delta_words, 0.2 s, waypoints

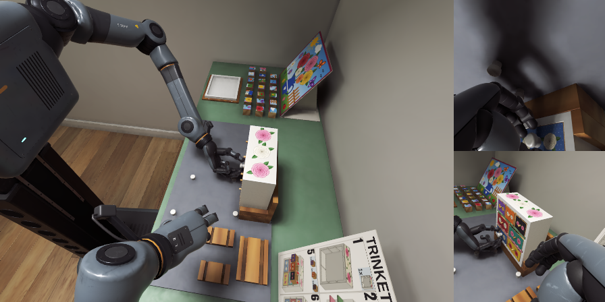R -85 479 183, -18 91 38, 90 -1 44, 74, tips 17 1 124, 28 92 125, 6 92 125, -13 40 66. L 56 631 458, 95 -4 -31, 12 -86 49, 25, tips 17 -27 123, 26 -69 125, 6 -68 124, -13 -41 61. Base. Camera 719, 1 77 64, 100 -2 0

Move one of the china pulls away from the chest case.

R right 0 close 1t500501500i500501500m500500500r500500500 L left 1 tipaway 0 close 1t500500501i500501500m500501500r500500506 B500500500
